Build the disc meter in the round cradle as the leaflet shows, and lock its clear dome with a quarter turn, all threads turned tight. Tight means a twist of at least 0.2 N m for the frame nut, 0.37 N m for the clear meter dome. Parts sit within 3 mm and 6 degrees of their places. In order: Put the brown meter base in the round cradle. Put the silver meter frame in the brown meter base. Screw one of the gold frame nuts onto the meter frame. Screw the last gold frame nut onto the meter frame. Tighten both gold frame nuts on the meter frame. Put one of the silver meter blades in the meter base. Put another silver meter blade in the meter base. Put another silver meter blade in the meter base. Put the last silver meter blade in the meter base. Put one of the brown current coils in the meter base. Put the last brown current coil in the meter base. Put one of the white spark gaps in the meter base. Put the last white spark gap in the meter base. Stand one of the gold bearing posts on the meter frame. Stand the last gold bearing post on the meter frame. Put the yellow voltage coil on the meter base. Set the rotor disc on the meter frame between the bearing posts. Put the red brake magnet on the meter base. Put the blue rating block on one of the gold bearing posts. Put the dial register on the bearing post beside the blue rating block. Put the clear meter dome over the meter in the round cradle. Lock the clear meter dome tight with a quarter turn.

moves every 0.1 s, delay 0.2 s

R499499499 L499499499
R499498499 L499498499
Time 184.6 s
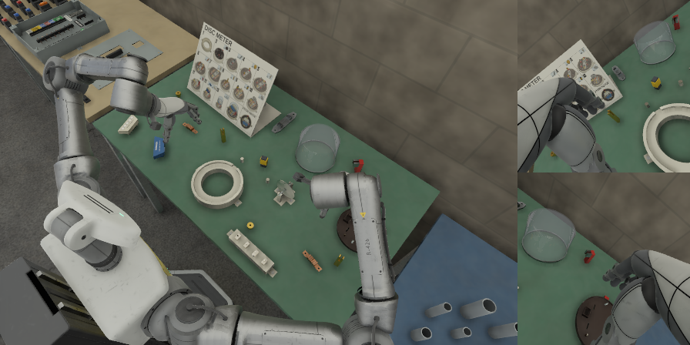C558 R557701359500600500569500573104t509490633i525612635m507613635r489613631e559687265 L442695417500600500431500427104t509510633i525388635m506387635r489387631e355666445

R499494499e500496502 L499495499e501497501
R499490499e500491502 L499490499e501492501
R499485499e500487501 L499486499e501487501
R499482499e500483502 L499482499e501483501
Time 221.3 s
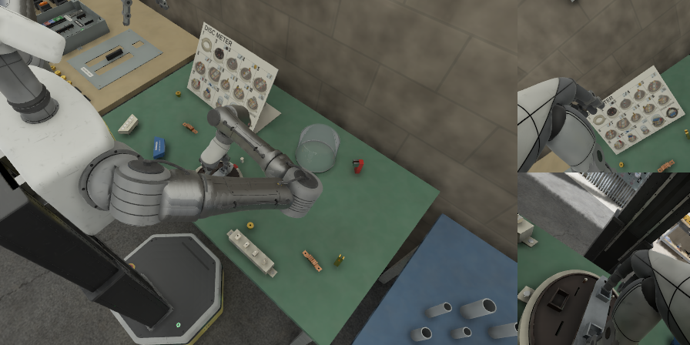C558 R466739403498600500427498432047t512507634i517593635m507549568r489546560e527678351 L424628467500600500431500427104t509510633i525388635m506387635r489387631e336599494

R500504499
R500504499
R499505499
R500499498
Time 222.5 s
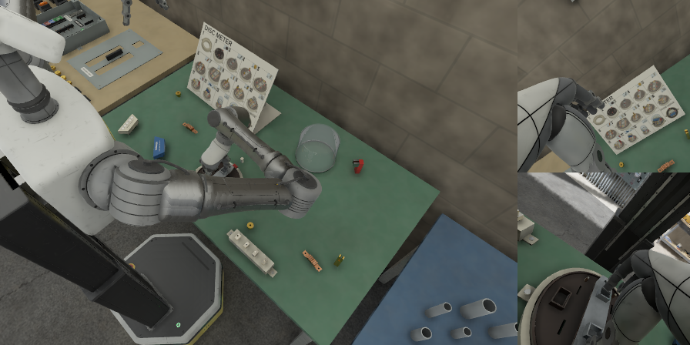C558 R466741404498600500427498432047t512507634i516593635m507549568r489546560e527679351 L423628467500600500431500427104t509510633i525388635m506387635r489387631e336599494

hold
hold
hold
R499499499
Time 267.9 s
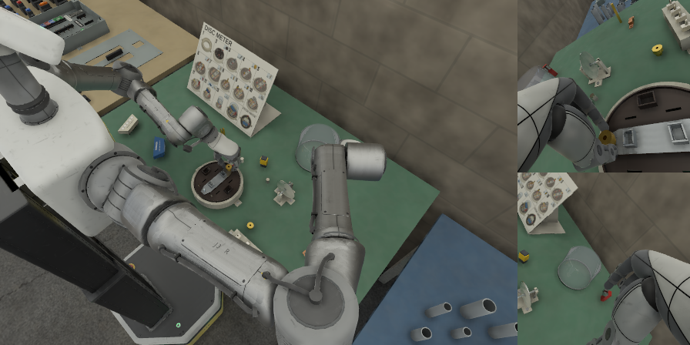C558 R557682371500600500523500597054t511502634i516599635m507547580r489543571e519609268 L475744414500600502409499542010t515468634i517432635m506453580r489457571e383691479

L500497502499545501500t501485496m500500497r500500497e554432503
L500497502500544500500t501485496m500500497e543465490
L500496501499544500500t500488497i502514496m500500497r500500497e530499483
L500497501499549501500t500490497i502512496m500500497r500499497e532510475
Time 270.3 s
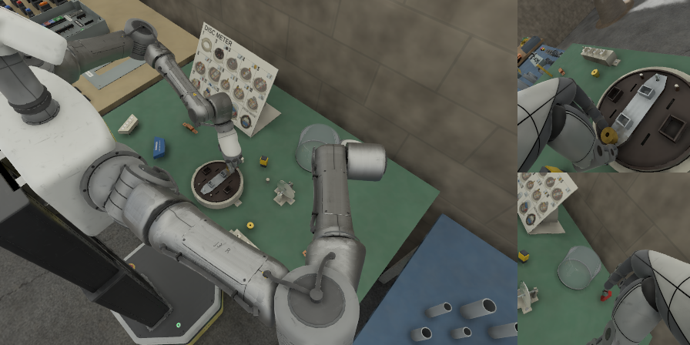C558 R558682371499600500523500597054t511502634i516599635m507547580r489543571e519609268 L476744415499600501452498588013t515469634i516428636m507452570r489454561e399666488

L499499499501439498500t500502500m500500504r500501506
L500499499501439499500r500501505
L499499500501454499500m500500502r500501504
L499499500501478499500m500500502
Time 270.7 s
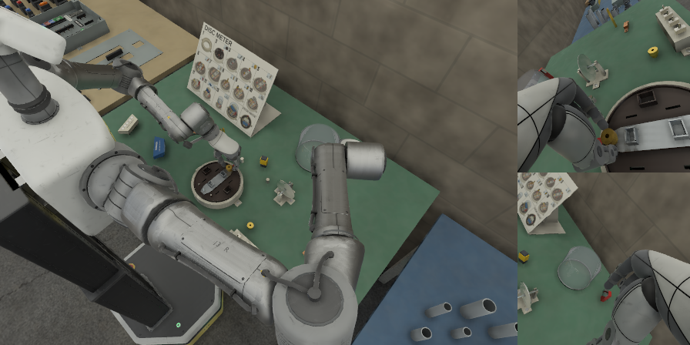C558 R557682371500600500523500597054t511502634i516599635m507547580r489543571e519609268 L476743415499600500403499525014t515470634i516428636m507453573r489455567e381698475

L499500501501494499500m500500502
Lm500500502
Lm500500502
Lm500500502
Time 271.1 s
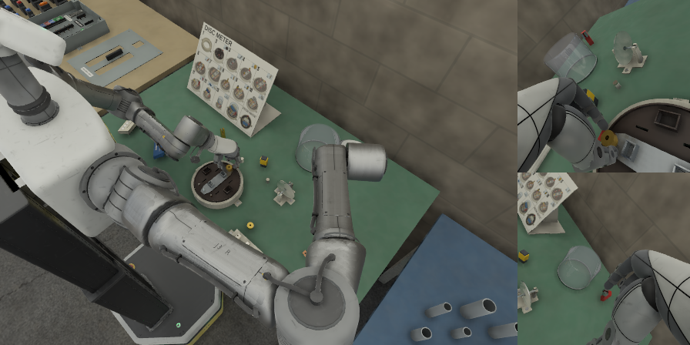C558 R558682371499600500523500597054t511502634i516599635m507547580r489543571e519610268 L476743415500600499401500484015t515471634i516428636m507453575r489456571e379710461

Lm500500502
L499498498m500500502
Lm500500502
Lm500500502
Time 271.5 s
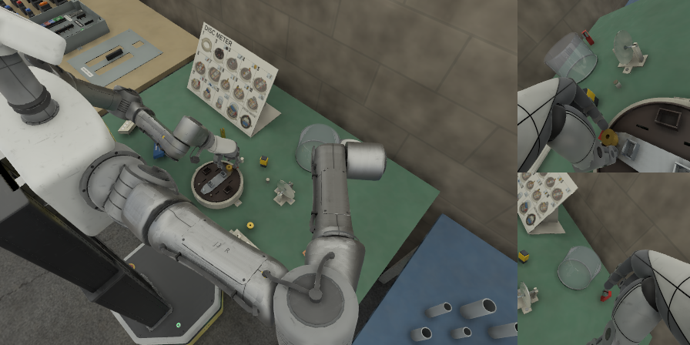C558 R557682371500600500523500597054t511502634i516599635m507547580r489543571e519609268 L476743415500600500401500484014t515471634i516428636m507453578r489456571e379710461

hold
hold
L499500500t500499501i500503500
L499501499500504500500t500499500i500502499
L499501499500525500500t500494499i500507498m500500499e502476528
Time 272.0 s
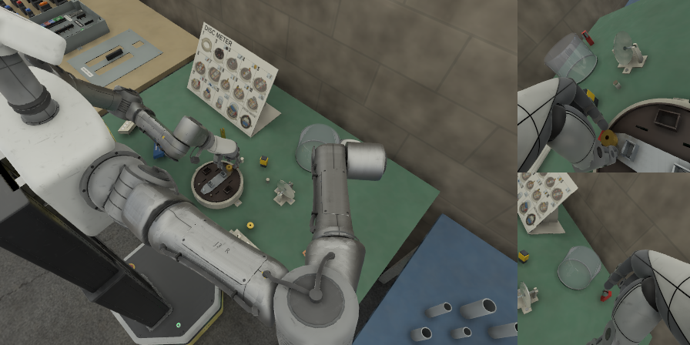C558 R557682371500600500523500597054t511502634i516599635m507547580r489543571e519609268 L476743415500600500401500484014t515471634i516428636m507453580r489456571e380710461

L499500500500547500500t500498500i500502500m499500500
L499499502499558500500t500497500i500502500
L499498501499560500500t501489497i502508497m500500498r500500498
L499497501498555500500t502481494i503516494m500500496r500500497
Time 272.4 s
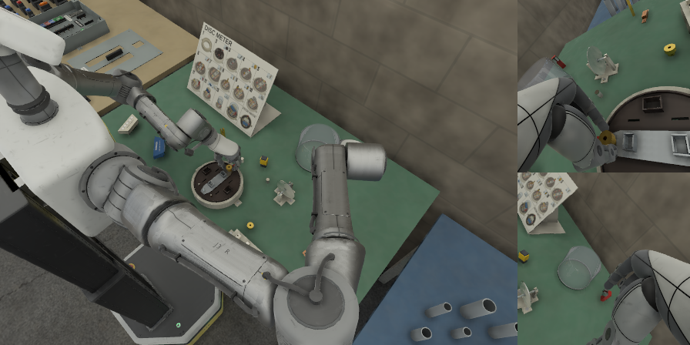C558 R557682371500600500523500597054t511502634i516599635m507547580r489543571e519609268 L476744414500600501405499530011t515469634i517432635m507453580r489456571e381700472

L500497501498549500500t501483494i502515495r500500497
L500497501499546501500t501482494i502516495m500500497r500500497e553436503
L500497501500546501500t501482494i502516494m500500497r500500497
L500497500499546501500t501483495i503518494m500500497r500500497
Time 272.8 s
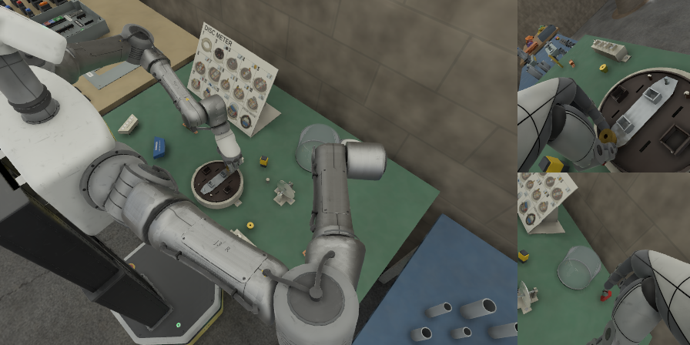C558 R558682371500600500523500597054t511502634i516599635m507547580r489543571e519609268 L476744415500600501455499589007t516466633i517433634m507453576r489456568e398668488

L500497500499551501500t501484495m500500497r500499497
L499497500499557501500t501484495i502517494m500500497r500499497
L499498500500560501500t501486495i502516494m500500497r500499497e546501460
L500498499501561501500t501488496i502515495m500500497r500499497
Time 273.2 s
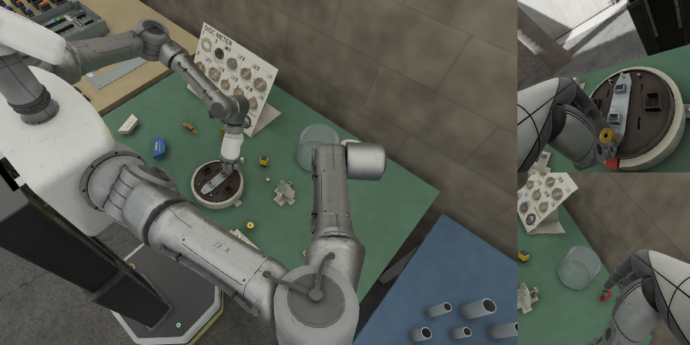C558 R557682371500600500523500597054t511502634i516599635m507547580r489543571e519609268 L476744415501600500525500597007t516465633i518432635m507453572r489456564e415659481

L500498499501561501500t500489497i502514496m500499497e542494456
L499498499501560501500t500491497i501512496m500499499r500499499
L499497500501541500500t500496499i500505499
L499497500t500500499i501500500m500501502r500501501
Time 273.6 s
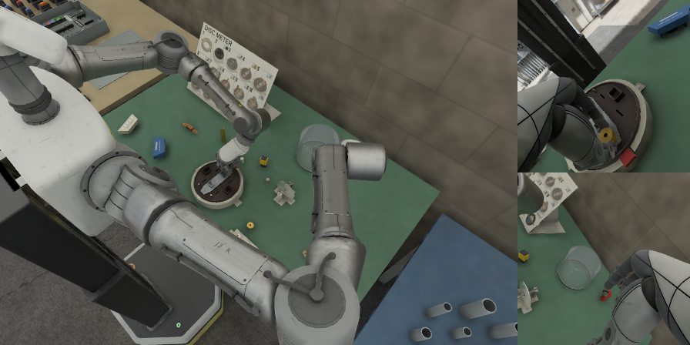C558 R558682371500600500523500597054t511502634i516599635m507547580r489543571e519609268 L476744415500600499591500541007t516465633i517432635m507453569r489455561e432659465

L499497500501484500500t500501500i501500500e496499505
L498497500501457500500i501500500
L498498501500443500500t500501500i500500499e471506533
L498499501499439500500
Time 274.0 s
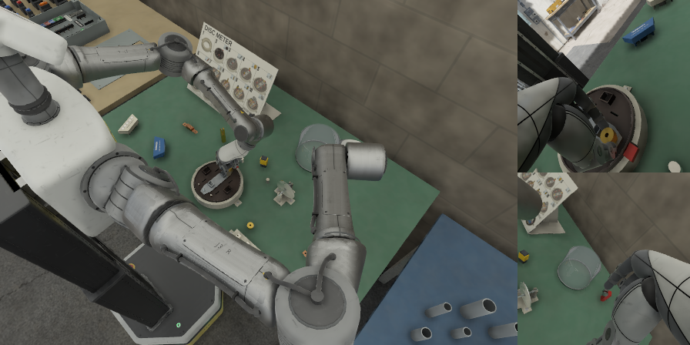C558 R558682371500600500523500597054t511502634i516599635m507547580r489543571e519609268 L476743414500600500593500536009t516466633i517429636m507453570r489455561e436657461

L498499500499439500500e459502539
L498499500499440499500
L498499500499443499500
L498499500499449499500t499501501i499499501m500500510r500501510
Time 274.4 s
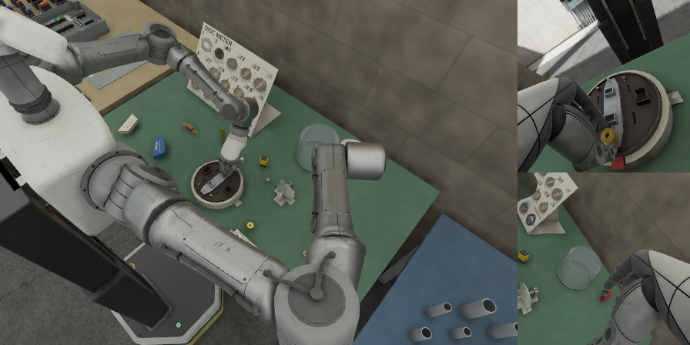C558 R557682371499600500523500597054t511502634i516599635m507547580r489543571e519609268 L476744415500600501531499595010t516467633i517429635m507453570r489455561e421659476

L498499499499453499500t500497500i500503500m500500508r500501508e462514518
L498499498498454499500t499504501i499499501m500499507r500500507e453541510
L497500497499454498500m500500502r500500503
L497500497500450498500m500499502
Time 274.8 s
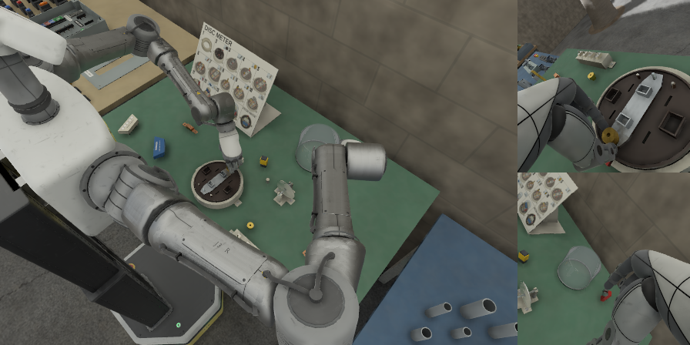C558 R558682371499600500523500597054t511502634i516599635m507547580r489543571e519609268 L476743415499600501458498591010t516467634i517430635m507454578r489457569e406659487

L498499498500443498500
L499499499500440498500
L499500500501439498500
L499499500501454499500
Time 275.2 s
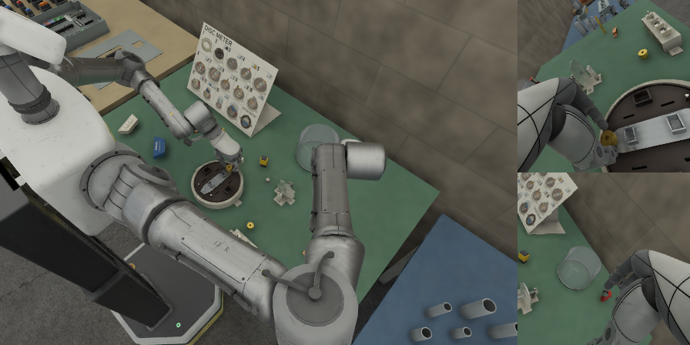C558 R557682371500600500523500597054t511502634i516599635m507547580r489543571e519609268 L476743414499600500407499536015t515471634i516427636m507453580r489457572e385688481

L498499500501478499500
hold
hold
hold
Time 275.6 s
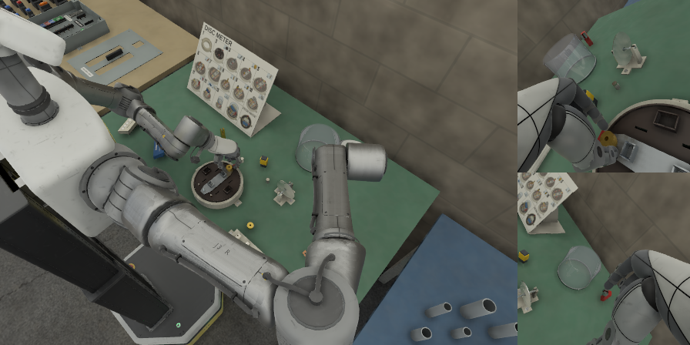C558 R558682370499600500523500597054t511502634i516599635m507547580r489543571e519609268 L476743414500600499401500484015t515471634i516427636m507453580r489457572e380708463

hold
L499500499t500497500i500504499
L499500499500502500500
L499500500500517500500t501490498i502511497m500500498r500500498
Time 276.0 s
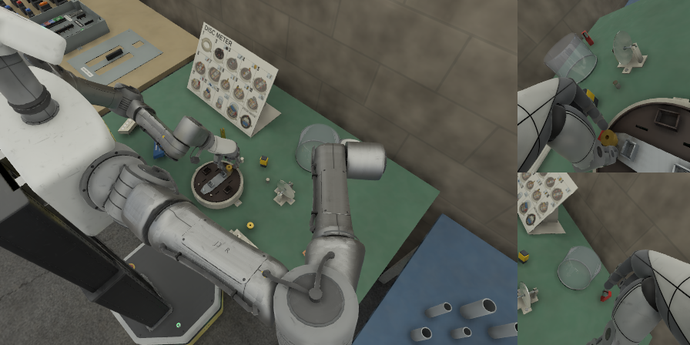C558 R557682371500600500523500597054t511502634i516599635m507547580r489543571e519609268 L476743415500600500401500484015t515471634i516428636m507453580r489457572e380708463

L499499500500533500500t500498500i500502500m499500500r500500499
L499499502500540500500t500494498i500504499
L499499502499542500500t501485496i501511497m500500497r500499497e515448542
L499499501499542500500t502479493i503517494r500500497
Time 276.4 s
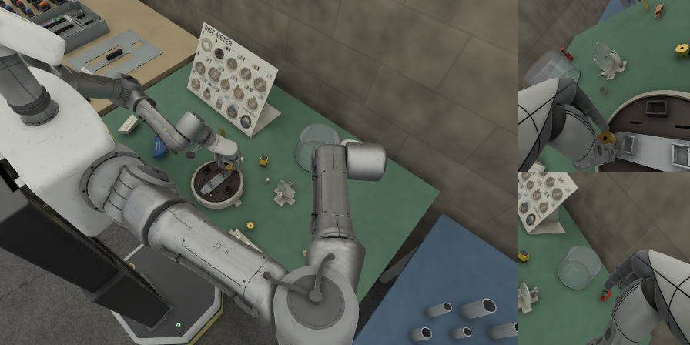C558 R557682371500600500523500597054t511502634i516599635m507547580r489543571e519610268 L476744414500600501401500516010t515469634i517433635m507453579r489457570e381703470

L499498501499542500500t502481494r500500497
L500498501499542500500t502482495m500500497r500500497
L500498501499542500500t501483495i502514495m500500497r500500497
L500498502499542501500t502484496i502513496m500500497r500499497e550440500
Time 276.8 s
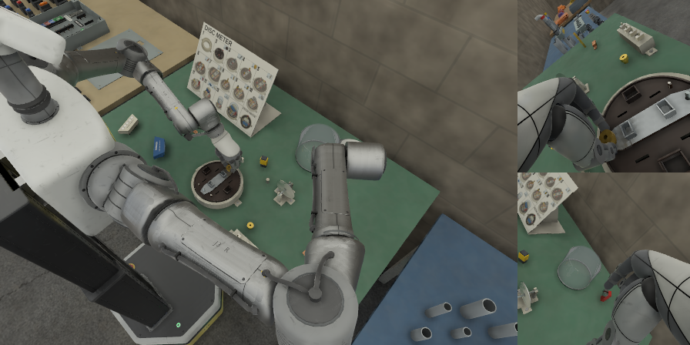C558 R557682371500600500523500597054t511502634i516599635m507547580r489543571e519609268 L476744414500600501430499571008t516467634i517434635m507452576r489456567e389680485

L501498502500541501500t501485496i501512497m500500497r500499497
L500498500500542501500t501488496i502512496m500500497r500499497
L500498500499542501500t500490497i501511497m500500497r500499497
L500498500499542501500t500493498i501508498m500500497
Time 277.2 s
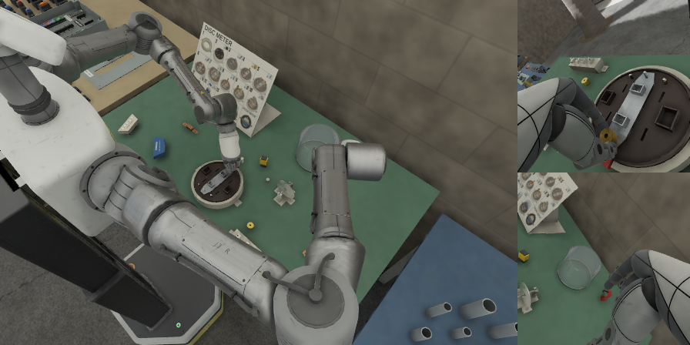C558 R558682371500600500523500597054t511502634i516599635m507547580r489543571e519609268 L476744415500600501484499599007t516466634i517433635m507452572r489455563e408657486

L499499500500543500500t500494498i501507498m500500497r500499499
L500499499500543500500t500495499i501507498m500499498e534501470
L500499499501542501500t500496499i501506498
L499499499501542501500t500494499i501508498m500500501
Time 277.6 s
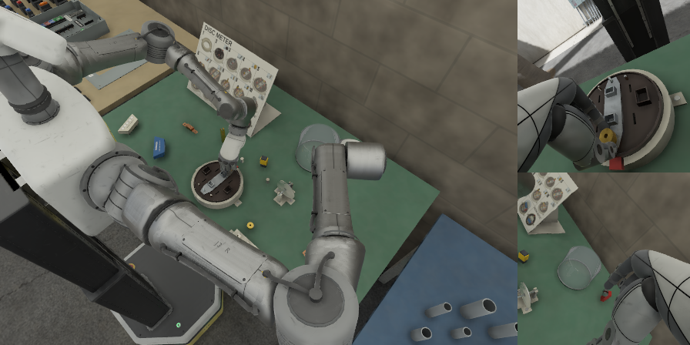C558 R557682371500600500523500597054t511502634i516599635m507547580r489543571e519609268 L476744415501600499545500589008t516466634i517432635m507452569r489454561e420659478

L499499500501540500500t500493498i501509497e528496470
L499499500501525500500t501491498i502511497m499500500
L499499500501509501500t500491498m500499499
Lt500491498i502512497
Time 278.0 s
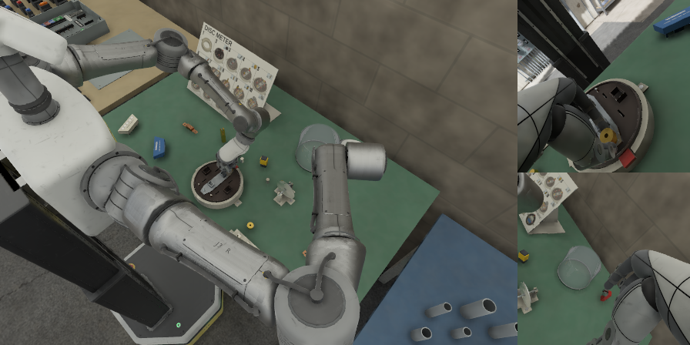C558 R558682371500600500523500597054t511502634i516599635m507547580r489543571e519609268 L476744414500600499586500551008t516466634i516432635m507452569r489454561e432657466

Lt500492498i501510497
Lt500497499i500505499
Lt499499499i500503499m500501502r500500501
Lt500499500i501502500m500500501
L499499500t500499500i500501500m500500499r500500499
Lt500499500i500501500m500499499r500500499
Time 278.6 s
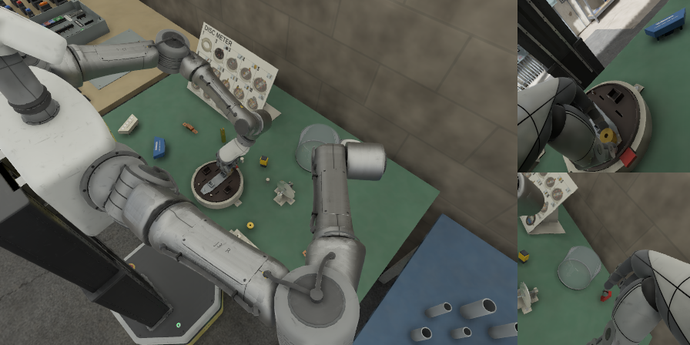C558 R557682371500600500523500597054t511502634i516599635m507547580r489543571e519609268 L476744415499600500588501548009t516467634i516431635m507452569r489454561e434657464

Lt500501500i500500499
hold
Lt500502500i500499500
Lt499503500i500497500
Li500496500
Li500497500
hold
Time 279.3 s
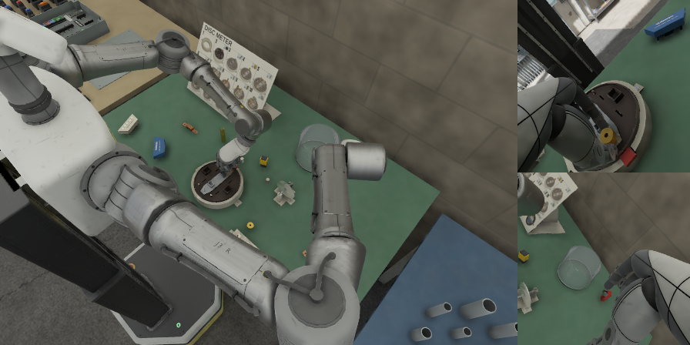C558 R558682371500600500523500597054t511502634i516599635m507547580r489543571e519609268 L476744415499600500588501548014t515469634i517428635m507451568r489454560e434657464

L498495500
L498487500
L500481502500496499500t500502500i500501500m500501503r500501503
L502481505500489499500i500501500m500502507r500501506
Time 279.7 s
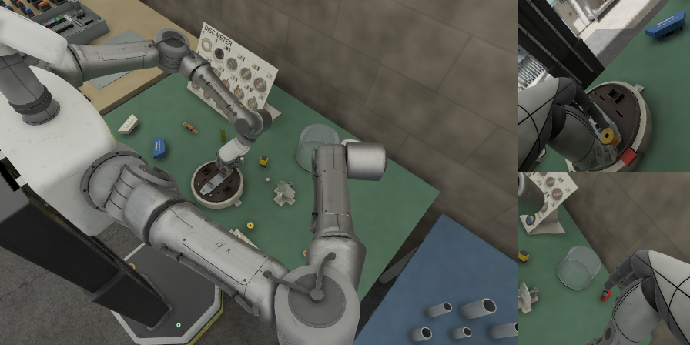C558 R558682371499600500523500597054t511502634i516599635m507547580r489543571e519609268 L476743415499600500588501548016t515470634i517426635m507451568r489454560e434657464

L505482510500481500500m500502508r500501506
L507482514500473500500m500502506r500501506
L509482517499469500500i500499500m500501504r500501505e483490521
L510484518499469500500m500500502r500501504
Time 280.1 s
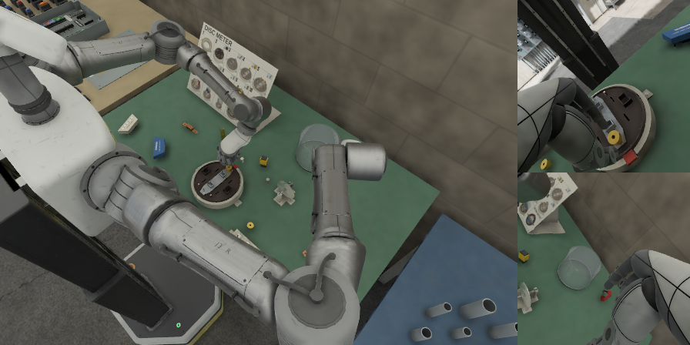C558 R558682371499600500523500597054t511502634i516599635m507547580r489543571e519609268 L478735417500600500576500565016t515472634i517427635m507453575r489455566e431653469

L509488516500474500500m500500502
L506496512500482500500m499499502
L504500508500489499500
hold
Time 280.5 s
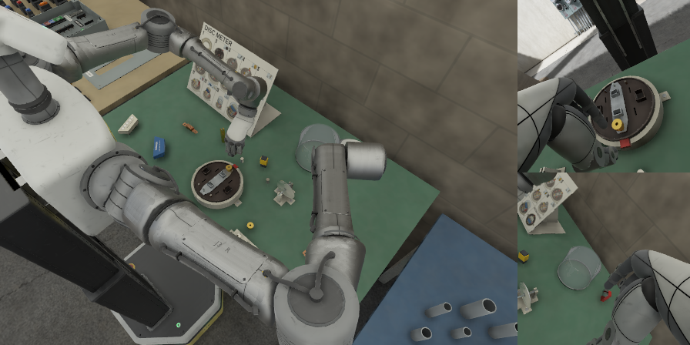C558 R557682371500600500523500597054t511502634i516599635m507547580r489543571e519609268 L482729425499600500543500590016t515472634i517426635m507454578r489456571e423649478

hold
Lm500500501
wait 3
L498500500
hold
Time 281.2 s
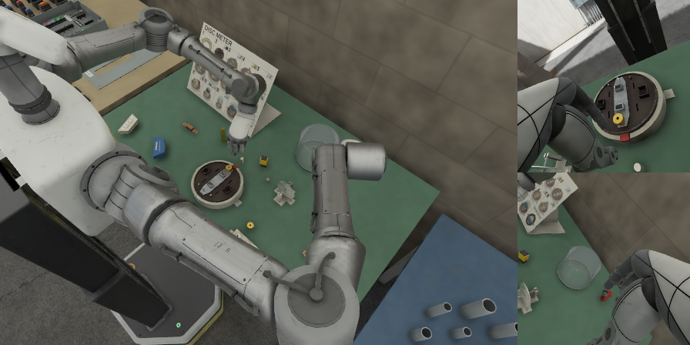C558 R558682371500600500523500597054t511502634i516599635m507547580r489543571e519609268 L483730426500600500537500593017t515472634i517425635m506453580r489456571e421649479

hold
L498499500
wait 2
B496495500
B489488500
L499499498500500500500 B481479500
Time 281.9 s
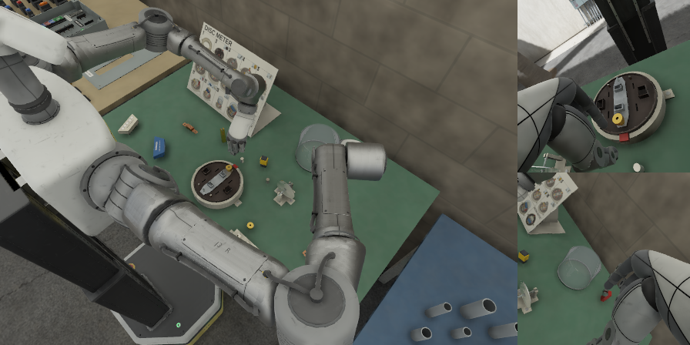C558 R558682371500600500523500597054t511502634i516599635m507547580r489543571e519609268 L483730426500600500537500593017t515472634i517425635m506453580r489456571e421649480

B474471500
B468463500
B463458500
B459454499
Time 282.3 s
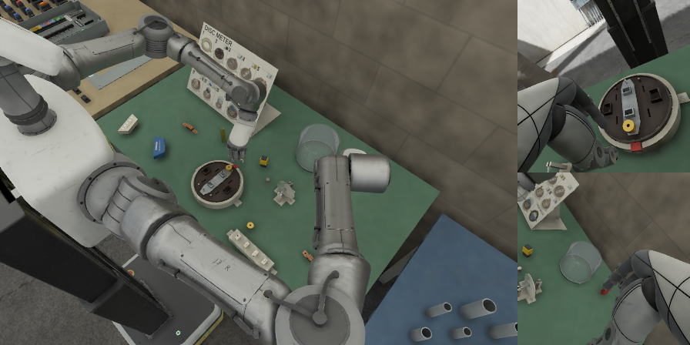C558 R558682361500600499523501597054t511502634i516599635m507547580r489543571e519608257 L484730416500600499537500593017t515472634i517425635m506453580r489456571e422649468

B457452499
L498499501 B456451500
B457452500
B460454500
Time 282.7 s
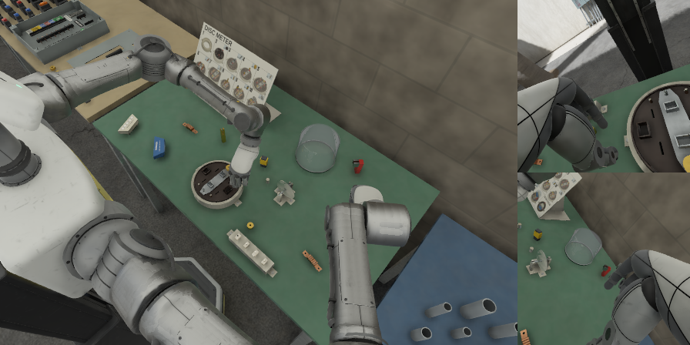C558 R561682333499600500523500597054t511502634i516599635m507547580r489543571e522609231 L487730389500600500537500593017t515472634i517425635m506453580r489456571e425649442

B464459499
B469465499
B475472500
B482480500
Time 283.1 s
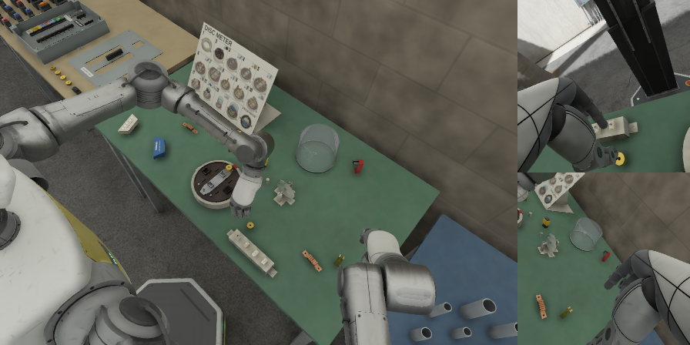C558 R563682307499600500523500597054t511502634i516599635m507547580r489543571e524609205 L489730362500600500538500593017t515472634i517425635m506453580r489456571e427649416

B490489500
hold
hold
hold
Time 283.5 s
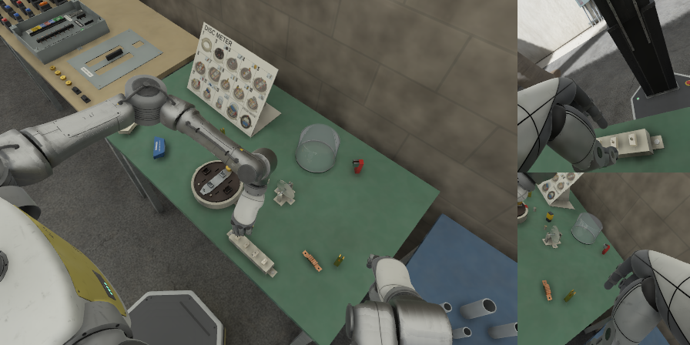C558 R564682294499600500523500597054t511502634i516599635m507547580r489543571e526610192 L490730350500600500538500593017t515472634i517425635m506453580r489456571e428649404

hold
hold
hold
hold
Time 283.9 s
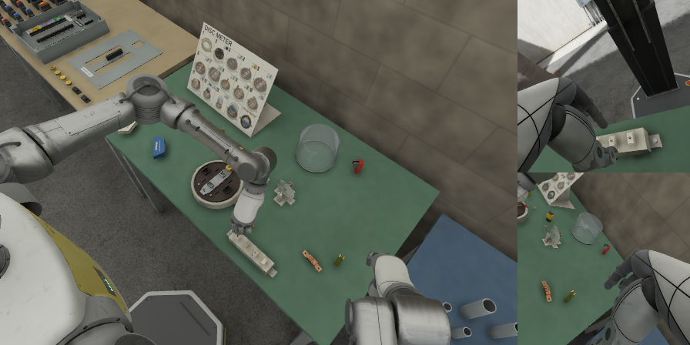C558 R564682296500600500523500597054t511502634i516599635m507547580r489543571e525609192 L490730352500600500537500593017t515472634i517425635m506453580r489456571e428649404

hold
hold
hold
L502506505500492500500
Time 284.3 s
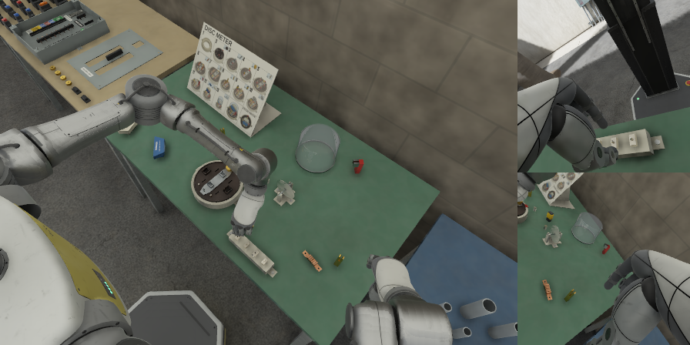C558 R564682295499600500523500597054t511502634i516599635m507547580r489543571e525609192 L490730350500600500538500593017t515472634i517425635m506453580r489456571e428649404

L505513512500483500500
L508520517500475500500
L510524519500469499500e485512508
L509526518500468499500e484511508
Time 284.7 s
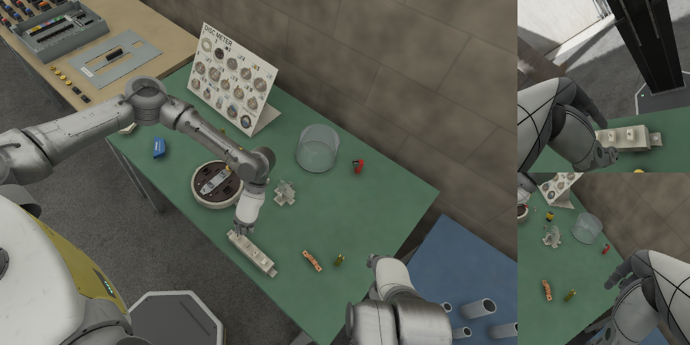C558 R564682295500600500523500597054t511502634i516599635m507547580r489543571e525609192 L492733353499600500526500597017t515472634i517425635m506453580r489456571e426651405

L508523516500471499500e487511506
L505519510500478499500
L503514506501486499500
L501508503501493499500
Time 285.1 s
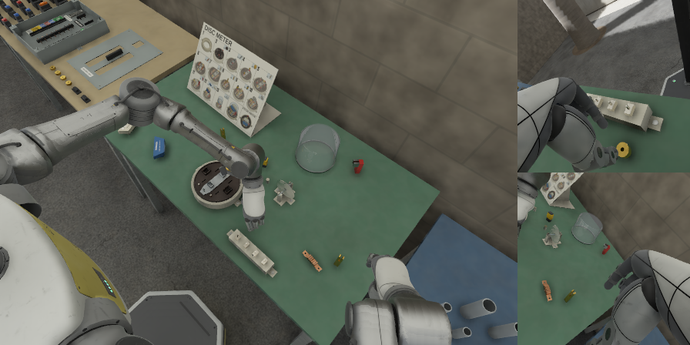C558 R564682295500600500523500597054t511502634i516599635m507547580r489543571e525609192 L496744361499600500482500598017t515472634i517425635m506453580r489456571e420656408

hold
hold
L498499500
L498500500
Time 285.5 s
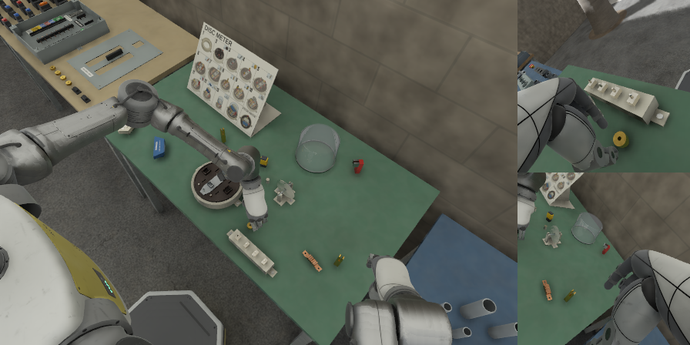C558 R564682295499600500523500597054t511502634i516599635m507547580r489543571e525609192 L498748362500600500469500595017t515472634i517425635m506453580r489456571e418658409

L495505499
L493510497
L494513498
L496512499t500499500
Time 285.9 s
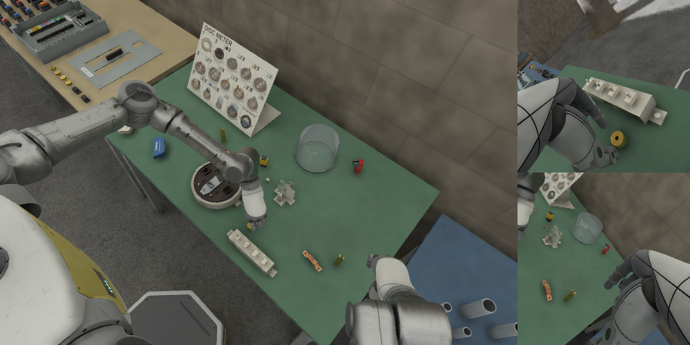C558 R564682295500600500523500597054t511502634i516599635m507547580r489543571e525609192 L497750362500600500469500595017t515472634i517425635m506453580r489456571e417658409

L498508500t501496500i500504500
hold
L498500500t501496500i500504500
L498500500t501497500i500504500
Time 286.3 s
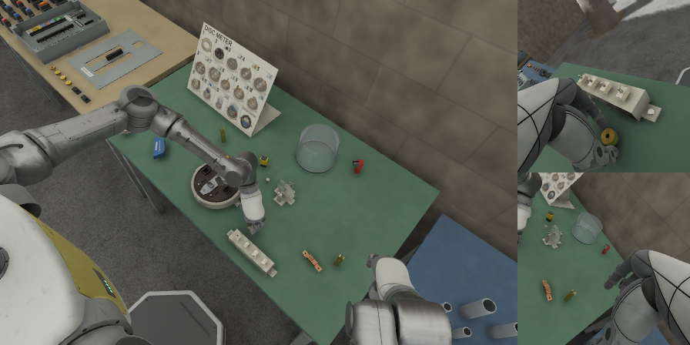C558 R564682295500600500523500597054t511502634i516599635m507547580r489543571e525609192 L496754362500600500469500595014t515470634i517427635m506453580r489456571e417662408

Lt501497500i500504500
L499500499t501497500i500505500
Lt500497499i500503499
L498498500t501491497i501509497m500500497r500500498
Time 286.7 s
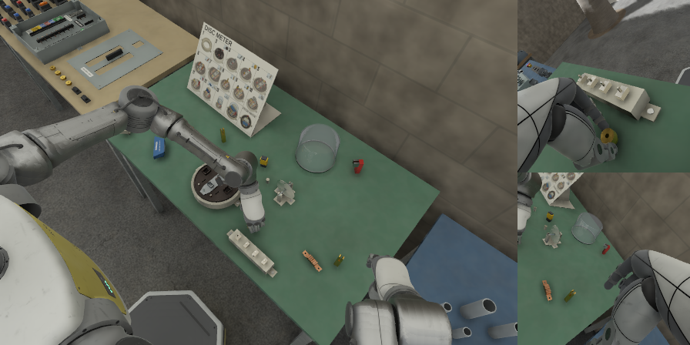C558 R564682295500600500523500597054t511502634i516599635m507547580r489543571e525609192 L496754362500600500469500595009t516467634i517431636m506453580r489456571e417662408

L498492500t501484495i502515495r500500497
L499487500t501484495i502515495m500500496r500500497e502491502
L499489500t501484495i502516495m500500497r500500497e502493501
Lt501484495m500500497r500500497e501497500
